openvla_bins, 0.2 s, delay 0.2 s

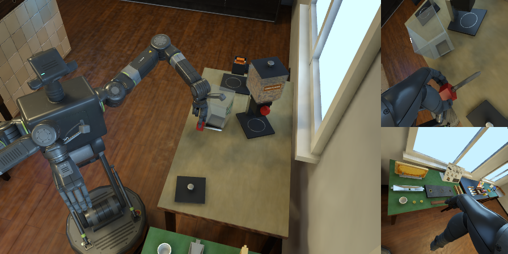R -351 205 1001, -3 66 75, 55 64 -54, 96, tips 15 -12 123, 21 106 124, 4 106 125, -13 107 122, -28 104 102. L 51 -16 1526, -14 93 33, -19 30 -93, 37, tips 15 -21 124, 24 -73 125, 7 -74 125, -10 -42 57, -22 -42 51. Base. Camera 2193, 2 -66 -75

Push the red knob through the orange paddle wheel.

128 128 128 128 128 128 255 128 128 128 128 128 128 128 128 128 128 128 128 128 128 128 133 111 112 128 128 128 60 128 128 128 128 128 128 128 128 128 128 128 128 128 128 128 128 128 128
